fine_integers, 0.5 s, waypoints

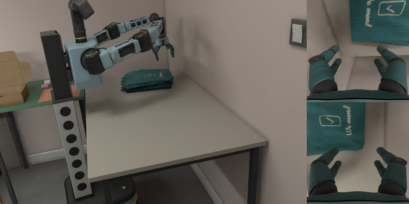R 567 73 220, 16 16 -97, 96 -27 11, 86, tips 18 -51 131, 19 51 131, -19 51 132, -19 -51 131. L 630 295 221, 12 1 -99, -96 27 -12, 85, tips 18 51 131, 19 -50 131, -19 -50 131, -19 50 131. Base. Camera -127 -1589 643, 31 87 -38, 93 -36 -9
56749,7319,21994,-24615,-18771,-3485,8616,1831,-5142,13146,1857,5094,13127,-1857,5067,13155,-1857,-5093,13114,63019,29517,22068,-18364,24173,-1052,8534,1834,5112,13101,1857,-5042,13115,-1857,-5042,13111,-1857,5046,13100,0,0,0

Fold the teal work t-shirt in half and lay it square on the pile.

51926,8059,26450,-24530,-18632,-2432,10673,1829,-6235,13148,1857,6224,13135,-1857,6283,13159,-1857,-6222,13122,58431,31287,26566,-18720,24639,-433,10551,1831,6142,13105,1857,-6112,13123,-1857,-6112,13119,-1857,6191,13108,-7,-1,-1
